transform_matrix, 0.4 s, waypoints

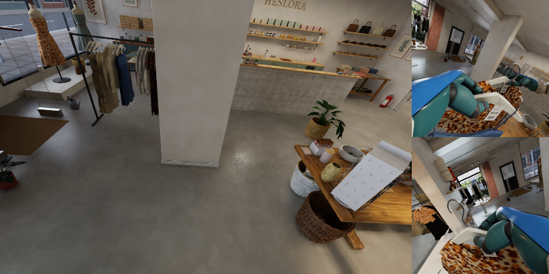R 541 -126 1726, 0 90 -43, 100 0 0, 7, tips 16 43 121, 19 65 125, 4 66 124. L 436 57 1727, 0 -91 -42, -100 0 0, 0, tips 15 -36 123, 21 -53 124, 6 -49 123. Base. Camera 1958 601 2126, 22 -76 -61, -93 -36 11
right matrix: 0.003 1.000 0.001 0.541 0.425 -0.002 0.905 -0.126 0.905 -0.002 -0.425 1.726; gripper: 0.007; thumb: 0.016 0.043 0.121; index: 0.019 0.065 0.125; middle: 0.004 0.066 0.124
left matrix: 0.003 -1.000 0.002 0.436 -0.418 -0.003 -0.909 0.057 0.909 0.002 -0.418 1.727; gripper: 0.000; thumb: 0.015 -0.036 0.123; index: 0.021 -0.053 0.124; middle: 0.006 -0.049 0.123
base: 0.000 0.000 0.000

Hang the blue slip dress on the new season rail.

right matrix: 0.003 1.000 0.000 0.542 0.424 -0.002 0.906 -0.127 0.906 -0.003 -0.424 1.727; gripper: 0.000; thumb: 0.021 0.066 0.109; index: 0.020 0.043 0.117; middle: 0.004 0.059 0.121
left matrix: -0.001 -1.000 0.004 0.437 -0.422 -0.003 -0.907 0.056 0.907 -0.003 -0.422 1.727; thumb: 0.016 -0.064 0.110; index: 0.019 -0.031 0.113; middle: 0.005 -0.040 0.117
base: 0.064 0.001 -0.002
